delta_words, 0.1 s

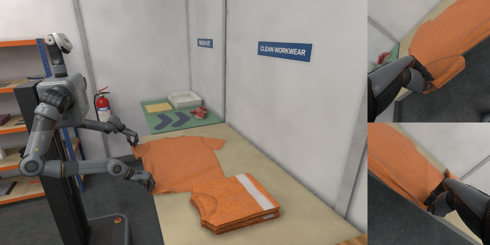R -236 765 980, 19 98 5, 94 -20 27, 0, tips 7 43 122, 23 46 123, 6 59 128, -13 48 121. L -408 743 1437, 0 100 0, -96 0 -26, 0, tips 15 -40 124, 24 -53 125, 6 -52 125, -13 -48 121. Base. Camera 791, -2 38 92, 100 6 0

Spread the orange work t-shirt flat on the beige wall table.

R left 12 near 2 tipleft 1t515535480i499479488m500476489r501500500 L left 4 up 1 tipaway 0t508459477i498525488m500513493r500500500 B500500500
